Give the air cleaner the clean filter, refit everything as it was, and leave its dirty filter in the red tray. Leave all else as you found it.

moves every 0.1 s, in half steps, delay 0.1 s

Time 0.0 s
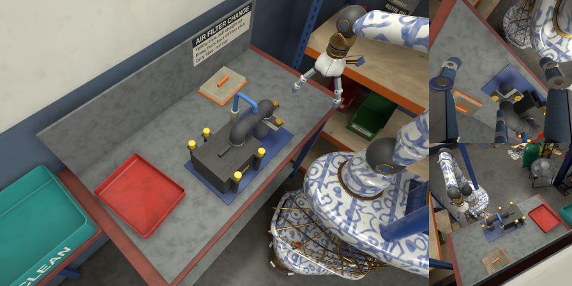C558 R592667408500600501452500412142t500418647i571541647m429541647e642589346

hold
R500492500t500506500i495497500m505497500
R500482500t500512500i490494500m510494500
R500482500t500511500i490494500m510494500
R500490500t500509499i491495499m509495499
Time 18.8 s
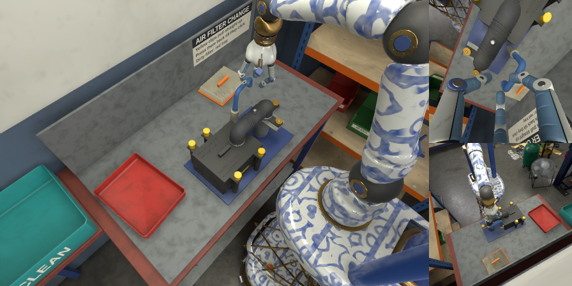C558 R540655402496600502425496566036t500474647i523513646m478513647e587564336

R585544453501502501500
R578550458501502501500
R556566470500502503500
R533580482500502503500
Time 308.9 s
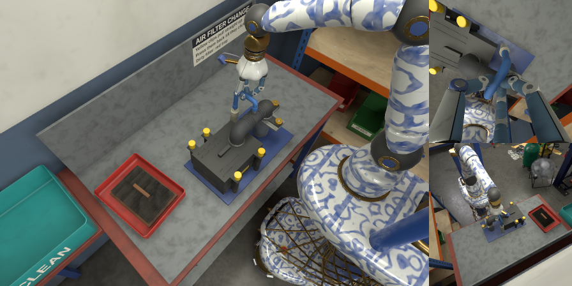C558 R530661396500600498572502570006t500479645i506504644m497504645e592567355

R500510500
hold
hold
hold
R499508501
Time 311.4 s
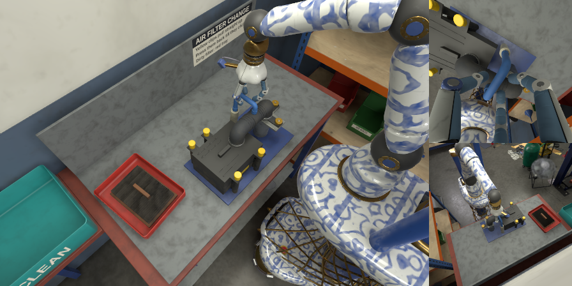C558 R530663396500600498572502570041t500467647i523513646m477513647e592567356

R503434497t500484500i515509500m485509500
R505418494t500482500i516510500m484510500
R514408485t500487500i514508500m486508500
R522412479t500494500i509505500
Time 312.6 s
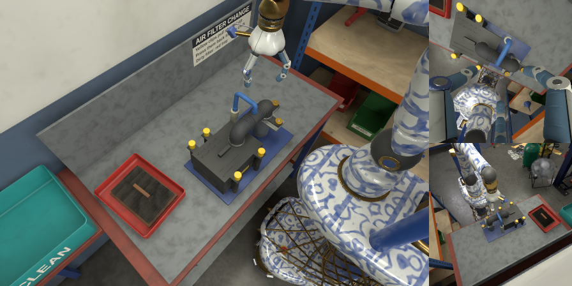C558 R535634390500600498572501570090t500447647i546527647m454527647e603563347

hold
hold
hold
hold
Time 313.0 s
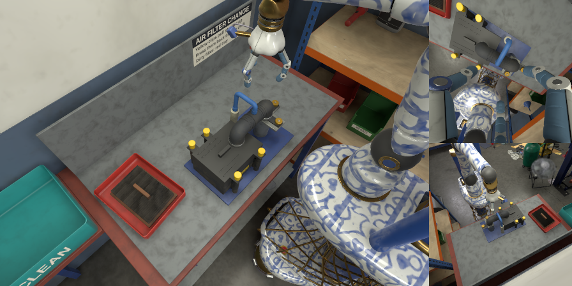C558 R535634390500600498572501570090t500447647i546527647m454527647e603563347

hold
hold
hold
hold
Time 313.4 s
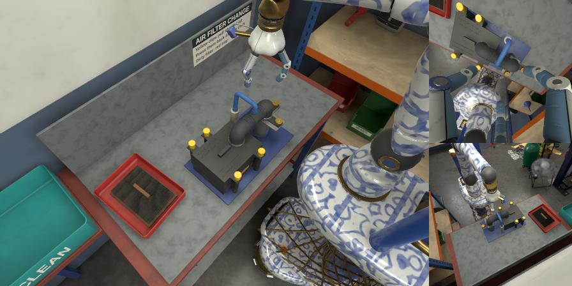C558 R535634390500600498572501570090t500447647i546527647m454527647e603563347

done
